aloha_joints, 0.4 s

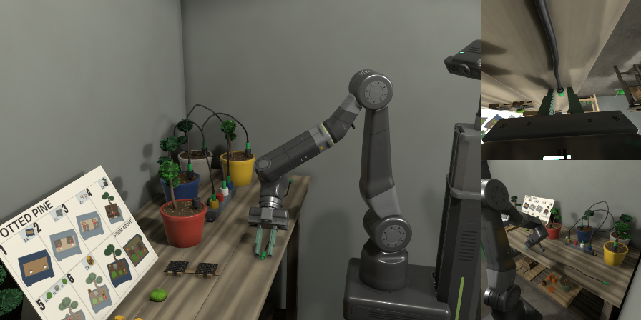R joints -18 17 103 53 58 78, 392 228 16, -2 70 -71, -100 -3 0, 25. Torso joints 258. Base. Camera 131 1424 692, 25 -92 -32, -97 -26 -1
[-0.322, 0.304, 1.793, 0.923, 1.009, 1.363, 0.23, 0.258, 0.000, 0.000, 0.000]

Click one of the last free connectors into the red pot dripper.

[-0.323, 0.305, 1.792, 0.923, 1.008, 1.363, 0.00, 0.258, 0.000, 0.000, 0.000]
